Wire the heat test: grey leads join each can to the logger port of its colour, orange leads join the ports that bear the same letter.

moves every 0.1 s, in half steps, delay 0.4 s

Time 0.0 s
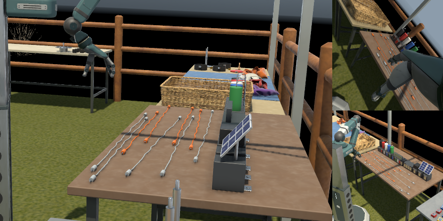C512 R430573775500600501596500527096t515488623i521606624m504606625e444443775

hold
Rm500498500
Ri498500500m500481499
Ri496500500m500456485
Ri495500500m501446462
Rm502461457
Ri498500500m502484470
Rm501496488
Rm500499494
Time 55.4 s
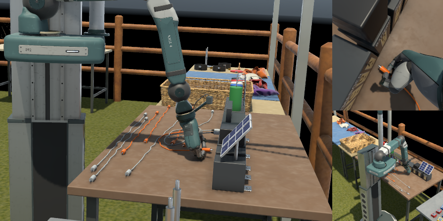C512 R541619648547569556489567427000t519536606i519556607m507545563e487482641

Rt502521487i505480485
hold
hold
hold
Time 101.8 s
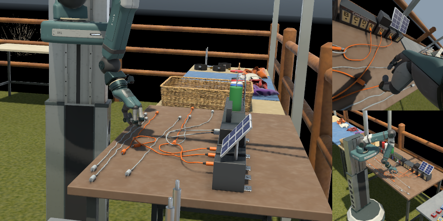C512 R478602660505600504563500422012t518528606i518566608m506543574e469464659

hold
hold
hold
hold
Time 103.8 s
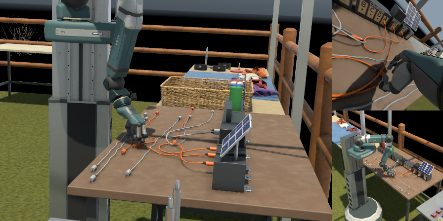C512 R481620668503600503565500424012t518528606i518566608m506543574e471481671

R500518503500502497500
R501520501
R503516503
R506510505501500499500
R509504508
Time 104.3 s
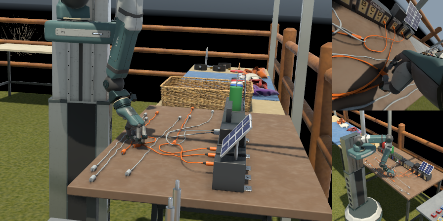C512 R480621668503600503565500424012t518528606i518566608m506543574e472482671

R512502511501498499500
R513500509501498499500
R507500507
R503500503
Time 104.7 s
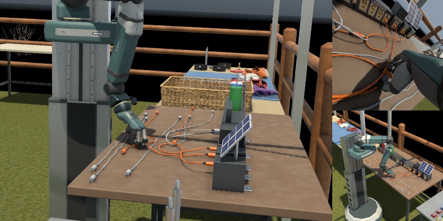C512 R481624669505600504565500424012t518528606i518566608m506543574e472486671

R499500499
R496500496
R494502497
R496502499
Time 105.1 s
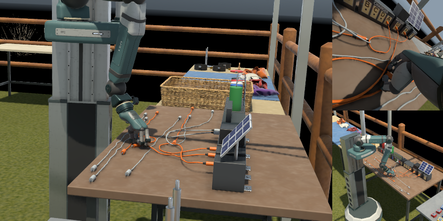C512 R483624671506600505565500424012t518528606i518566608m506543574e474486673

R497504497500500500500
R499504499
hold
hold
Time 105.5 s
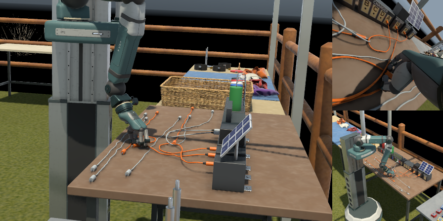C512 R483625670505600504565500424012t518528606i518566608m506543574e474487673

hold
R500502500t500505500i500495500
hold
R499504499
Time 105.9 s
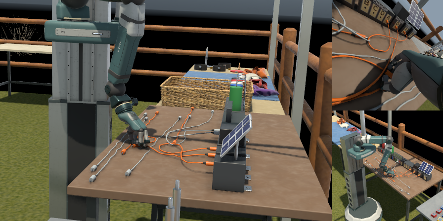C512 R483625670505600504565500424012t518528606i518566607m506543574e473487672

Ri501495500
R500504500
Rt499498500i500496500
Ri500496500
Rt500503499i500497499
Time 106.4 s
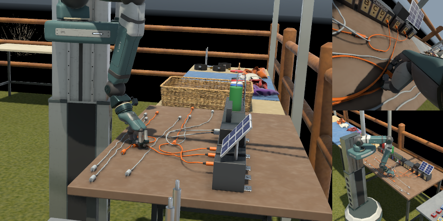C512 R482625670505600504565500424006t518531606i518562607m506543574e473487672

R499498501t501513495i502490494m500501498
R499492501t503522488i504483488m500500497
R500486500t503523486i504480486m500500497
R500482500t503522487m500500497
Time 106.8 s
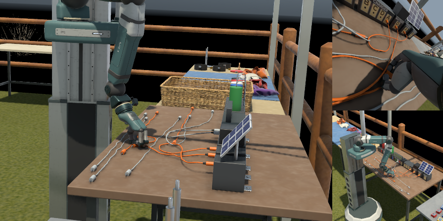C512 R483625670505600504565500424004t518531606i518557607m506543574e473487672

R499482499m500500497
R499484499i504479486m500500497
R500492500t503522486i504478485m500500497
hold
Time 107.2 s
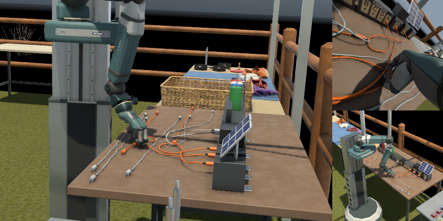C512 R482624670505600504565500424000t518536604i519556606m506543571e473486672

Rm500500497
hold
R500496500
R503482500500496503500m500501498
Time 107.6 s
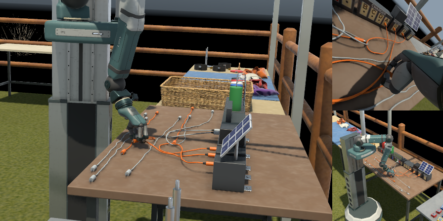C512 R482621670505600504565500424000t517536605i519556608m506543567e473483672

R508466500499488507500
R523464502496474516500
R537470502494460524500
R544476503494454527500
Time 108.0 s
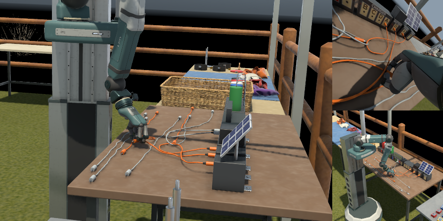C512 R483620670505600504565500424000t517536605i519556608m506543564e473482673

R544482503492452526500
R540486504492452526500
R540488504494452524500
R540490504494450524500
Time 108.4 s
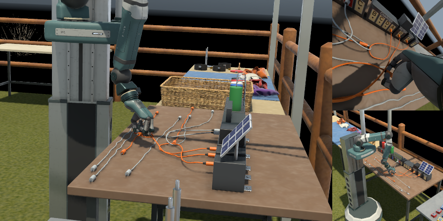C512 R487614670493600501578506437000t517536605i519556608m506544563e475472676

R538492506494450524500
R536492506495450523500
R536492506497450521500
R536492506497450521500
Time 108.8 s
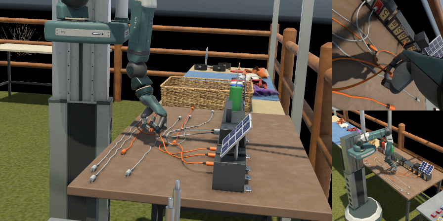C512 R495610670476596489593520468000t517536605i519556608m506544563e478465683

R534492504497450521500
R534492504498450520500
R534494504498450520500
R534492504499450518500
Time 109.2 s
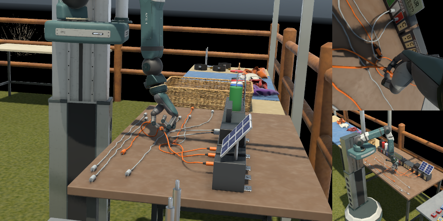C512 R502608670466590474593536504000t517536605i519556608m506544563e480463688

R534492504499448518500
R537492504502448518500
R538490503503448517500
R541488503503448517500
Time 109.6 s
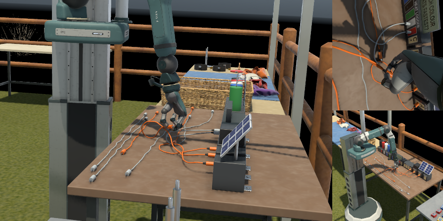C512 R510606671466584458579550536000t517536605i519556608m506544563e483463692

R541488503505452515500
R537490502503460511500
R528492499502472507500
R514496499502486504500
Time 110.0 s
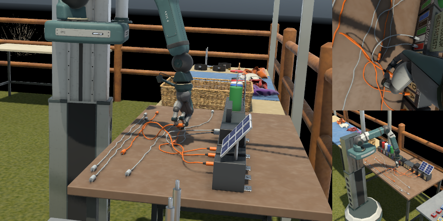C512 R518604671473580447551559563000t517536605i519556608m506544563e486466696

hold
hold
hold
B504500500
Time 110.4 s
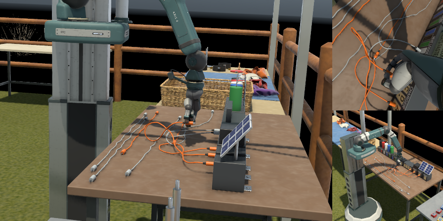C512 R527602671483580442524560576000t517536605i519556608m506544563e488469698

B517500500
B530500500
B536500500
B531500500
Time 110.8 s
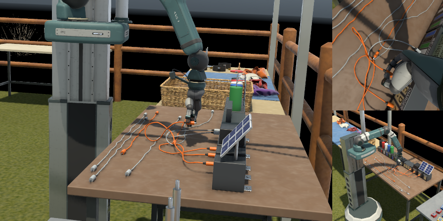C512 R527602671484580442522560577000t517536605i519556608m506544563e488469698

B517500500
hold
hold
hold
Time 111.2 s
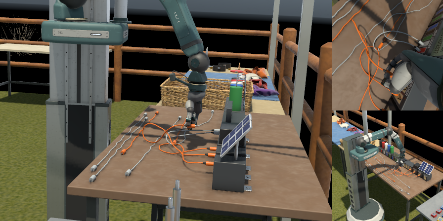C512 R527602658484580442522560577000t517536605i519556608m506544563e488469687

hold
hold
hold
R508514500
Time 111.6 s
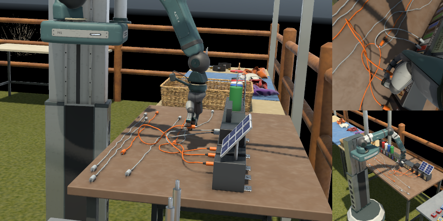C512 R527602657484580442522560577000t517536605i519556608m506544563e488469683

R518534495
R529550492500498500500
R539556493500496500500
R548550493
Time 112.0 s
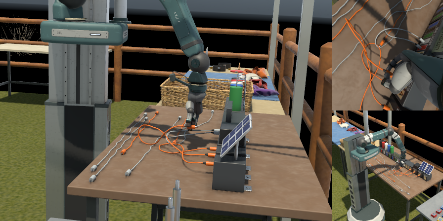C512 R527602656484580442522560577000t517536605i519556608m506544563e488469683

R551540493500498500500
R539524493
R525510496499498499500
R515502498
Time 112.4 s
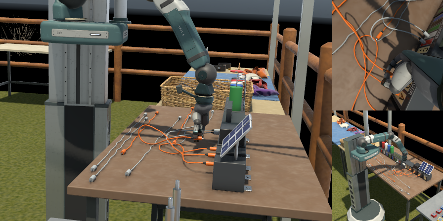C512 R535613655484580442521560577000t517536605i519556608m506544563e490482683

R507502498
R504500498
hold
hold
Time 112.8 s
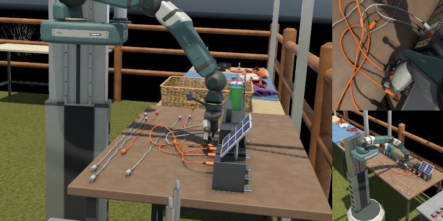C512 R543618654485580442520560577000t517536605i519556608m506544563e491495684

hold
R506498500500502503500
R511498500502504504500
R511500500500500500500
R511502497497494494500
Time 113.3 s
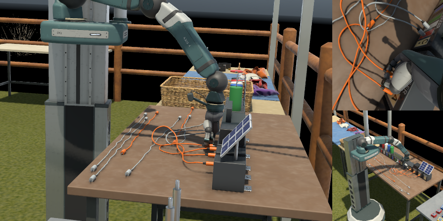C512 R543618653485580442520560577000t517536605i519556608m506544563e491496685

R514500497495492490500
R513500498495492490500
R510500498497494492500
hold
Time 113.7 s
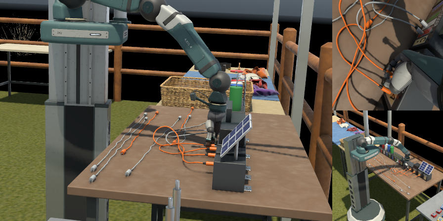C512 R545618653483580442520560577000t517536605i519556608m506544563e491499685

R506498500500500500500
hold
hold
hold
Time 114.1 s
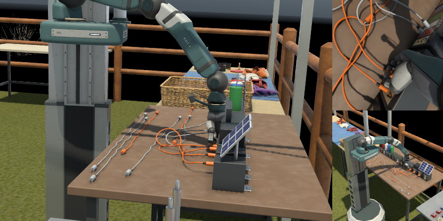C512 R547618653492579439520561577000t518536605i519556608m506544563e491497685

R508494500500498497500
R511492500497496494500
R514490499497494492500
R515490498494492489500
R517490497494490486500
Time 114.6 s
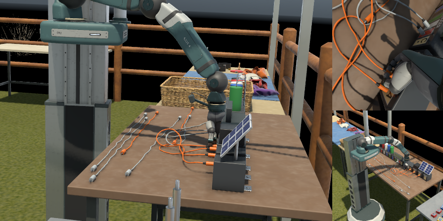C512 R547618653492579439520561577000t518536605i519556608m506544563e491497685

R517492497491486483500i505477483m500501500
R515490498488484481500
R517488497489486482500
hold
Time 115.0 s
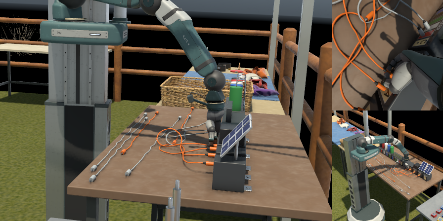C512 R548617653499578437519562576000t518536605i519557608m506544563e491493685

R517490497497498494500
hold
hold
R507494498500500500500t502514492i503485490
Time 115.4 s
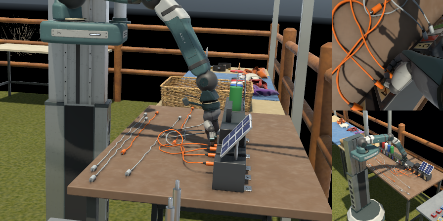C512 R549617652515573433519565574000t518537605i519557609m506545563e492488685

R500498500t500503499i500497499
R499500501t500498500i500501500
R497496503t500496500i500503500
R492486512500498500500t500493500i500508499m500499502
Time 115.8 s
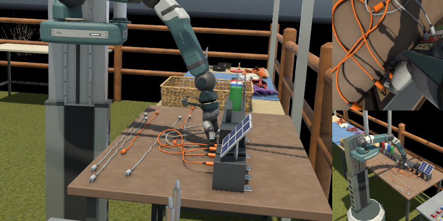C512 R549617652516572432519565574000t518536605i519557609m506545563e492488685

R484476523500500500500t500492501i499508499m500499505
R477466531504516496500t500497501i499505499m500500506
R474462531508536488500i499500499m500500506
R475464524511548485500m500500505
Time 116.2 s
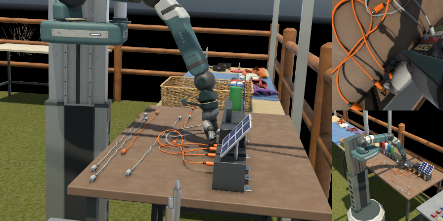C512 R549616653516572432518565574005t517533605i518560609m506545563e492487685

R477468516512550484500i500499500m500499505
R478472512514552485500
R476476511514552485500
R476478514515550484500
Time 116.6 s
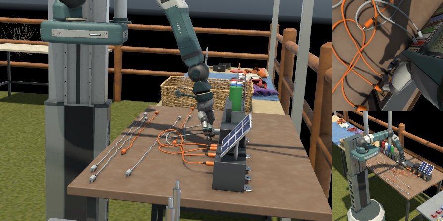C512 R544609659509574433535561572012t517528606i517566608m506544570e491477688

R479480516516550482500
R481482518516550482500
R478484518518550481500
R478484518519550482500
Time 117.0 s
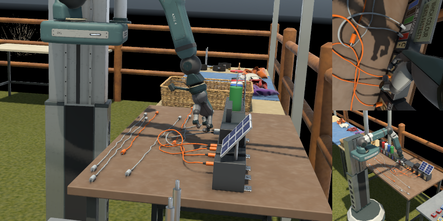C512 R538603662493580441567548557011t517528606i517566608m506543574e490468688

R479484519519548482500
R478486521521548481500
R478486521522548479500
R477484522522548479500
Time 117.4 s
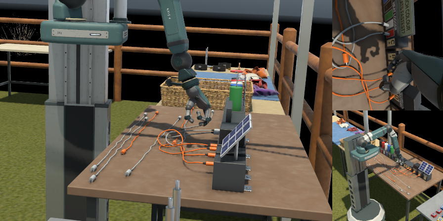C512 R533600667485589456590531532011t517528606i517566608m506543574e488461688

R475484524523546481500
R474484528525544479500
R473484529525542479500
R474486525521534484500
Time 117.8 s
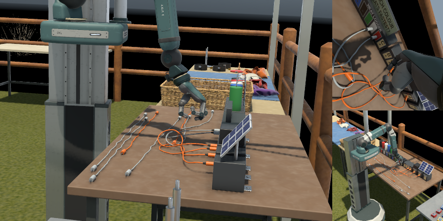C512 R528597672486596477599514500011t517528606i517566608m506543574e486457689

R478490521514524488500
R489496512508512494500
R496498504
R500500500500500500500
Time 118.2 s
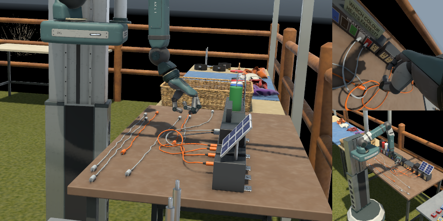C512 R523593679497600497595502469011t517528606i517566608m506543574e485453690

R500500500
hold
B495500501
B485500503
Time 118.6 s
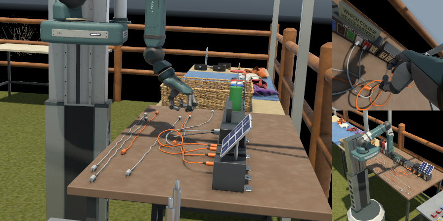C512 R521592681501600503592500462011t517528606i517566608m506543574e484452690

B474500506
B464500508
B456500510
B448499512
B442499514
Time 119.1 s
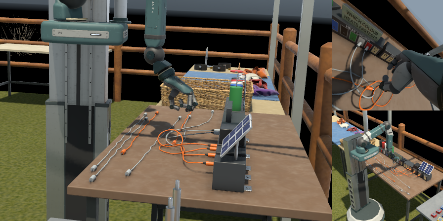C512 R521593685501600503593500462011t517528606i517566608m506543574e484452693

B437499513
B434499513
B433499514
B434499514
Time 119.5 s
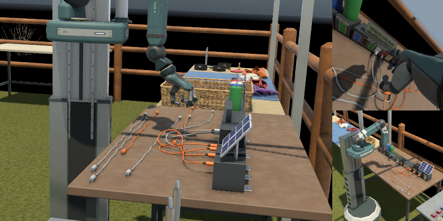C512 R523593710501600503594500466011t517528606i517566608m506543574e485452714

B436499514
B439499513
B444499511
B452500509
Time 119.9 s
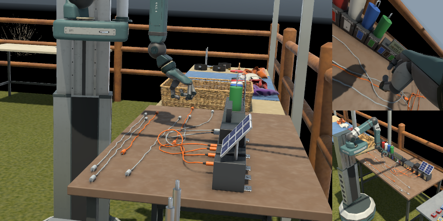C512 R523592743501600502595500470011t517528606i517566608m506543574e485452746

B461500508
B470500507
B479500506
B490500502
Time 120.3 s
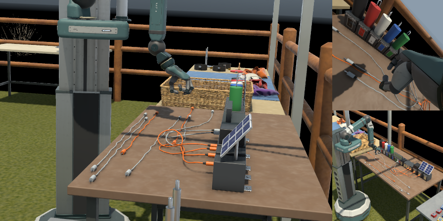C512 R522592774500600502596500473011t517528606i517566608m506543574e484452775

hold
hold
R500502497 B500500500
R500512503e500514500
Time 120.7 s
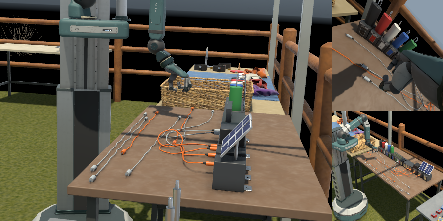C512 R521592787500600502597500475011t517528606i517566608m506543574e483452790

R500528503e500530500
R499540499e500540500
R500540497e500538500
R500528500e499530501
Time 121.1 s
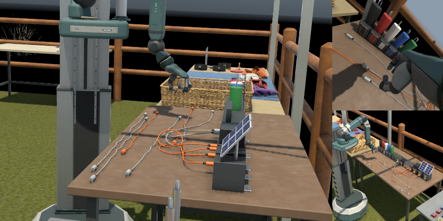C512 R521593787500600503597500475011t517528606i517566608m506543574e483452791

R499512501
hold
hold
hold
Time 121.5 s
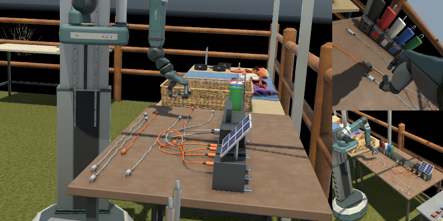C512 R521601787500600503597500475011t517528606i517566608m506543574e483460791

hold
R501516499
R501532496
R500548494
R500556494
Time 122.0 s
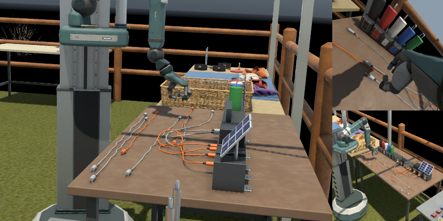C512 R521602787500600502597500475011t517528606i517566608m506543574e483462791

R500554494500500500500
R500544494499500499500
R501530496
R500520497
